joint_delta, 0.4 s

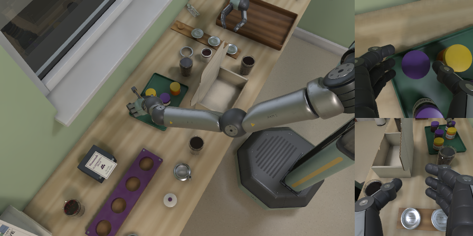R joints 76 20 -114 44 -31 67 124, 617 -51 215, -25 83 -50, 96 29 -1, 37, tips 0 -29 145, 23 26 146, 0 26 146, -23 26 146. L joints 34 31 -4 37 -40 -25 109, 705 487 67, 58 -9 -81, -15 -99 1, 60, tips 0 40 145, 23 -38 146, 0 -38 146, -23 -38 146. Torso joints 871. Base. Camera 144 828 1288, 28 -30 -91, -74 -68 0

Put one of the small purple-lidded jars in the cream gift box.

R500501501502499499500501t500500499i500500500m500500500r500500500 L563479481361536553428501t500500500i500500500m500500500r500500500 B500500500
